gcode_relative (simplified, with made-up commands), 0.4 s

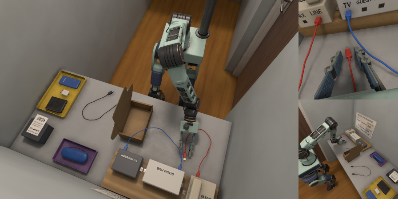R 619 179 25, 82 9 -57, 10 -99 -1, 36. Base. Camera 888 78 1173, -42 -14 -90, -26 97 -3

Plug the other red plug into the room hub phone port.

G91 G1 X2.8 Y0.9 Z-3.9
